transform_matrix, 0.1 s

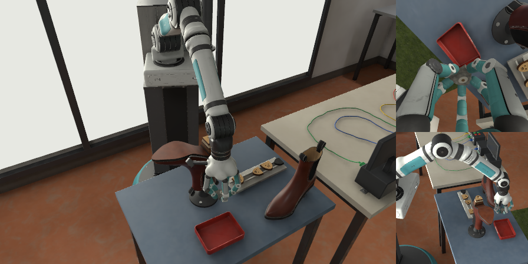R 709 168 192, 14 4 -99, -41 91 -2, 29, tips 0 -23 146, 25 -7 145, 14 18 146, -13 18 145, -23 -7 146. Base. Camera 1348 49 951, -79 5 -62, 7 100 0
matrix: -0.903 -0.407 0.137 0.709 -0.406 0.913 0.036 0.168 -0.140 -0.023 -0.990 0.192; gripper: 0.029; thumb: 0.000 -0.023 0.146; index: 0.025 -0.007 0.145; middle: 0.014 0.018 0.146; ring: -0.013 0.018 0.145; little: -0.023 -0.007 0.146
base: 0.000 0.000 0.000

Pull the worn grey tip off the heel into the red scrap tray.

matrix: -0.916 -0.401 0.030 0.724 -0.401 0.916 0.005 0.169 -0.030 -0.007 -1.000 0.146; gripper: 0.014; thumb: 0.000 0.000 0.132; index: -0.005 0.000 0.127; middle: -0.007 -0.007 0.125; ring: 0.006 -0.007 0.125; little: 0.008 0.000 0.126
